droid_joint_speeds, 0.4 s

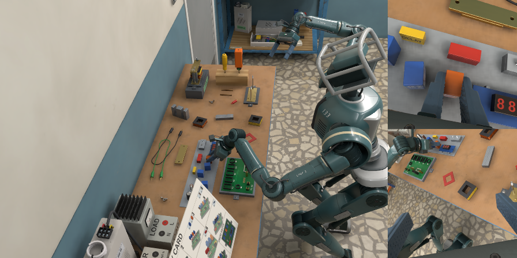R joints 56 116 -37 109 -26 74 -31, 331 -383 301, 42 67 -62, 62 -71 -34, 110. L joints 61 23 -62 89 -152 81 57, 622 103 28, 65 2 -76, 4 -100 0, 20. Torso joints 251. Base. Camera 301 1310 1357, 22 -71 -67, -97 -20 -11

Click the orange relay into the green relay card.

[0.00, 0.00, 0.00, 0.00, 0.00, 0.00, 0.00, 0.00, 0.08, 0.12, 0.09, 0.26, 0.13, 0.22, -0.01, 1.00, 0.000, 0.000, 0.000, 0.000]
